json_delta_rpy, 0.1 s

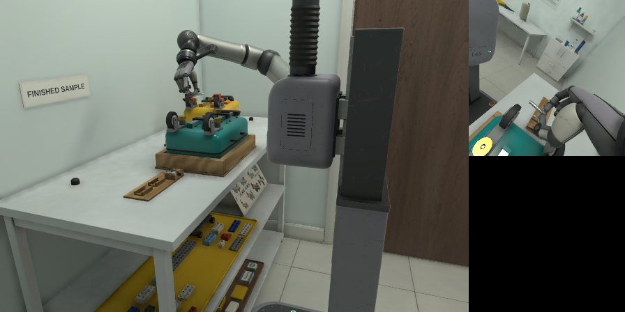R 401 -114 1002, -29 1 -96, 3 100 0, 4, tips 16 26 90, 16 48 91, 6 38 53, -8 36 46. Base. Camera -85 842 1153, 33 -89 -31, -94 -34 -1

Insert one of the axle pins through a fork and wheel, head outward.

{"arm": {"position": {"x": 13.6, "y": 0.1, "z": -3.8}, "rotation": {"roll": -0.1, "pitch": -0.7, "yaw": 0.5}, "grip": 0.00}}
